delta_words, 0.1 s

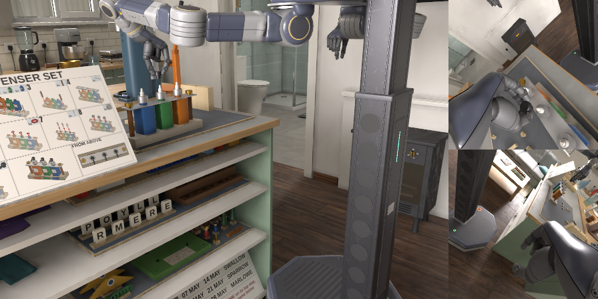R 506 154 1719, 0 100 0, -67 0 -74, 18, tips 15 24 124, 15 70 126, 7 43 74, -10 40 66, -21 39 59. L -220 142 1249, 0 100 0, -79 0 -61, 16, tips 15 -31 124, 24 -60 125, 6 -62 125, -10 -43 56, -22 -41 51. Base. Camera 1247, -1 32 95, 100 3 0

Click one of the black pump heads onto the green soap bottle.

R up 1 tipaway 0 close 1t500500500i500500500m500500500r500500500l500500500 L right 3 down 12 near 6 tipnear 1 cw 3 close 15t501484495i499508498m500508497r500500500l501501501
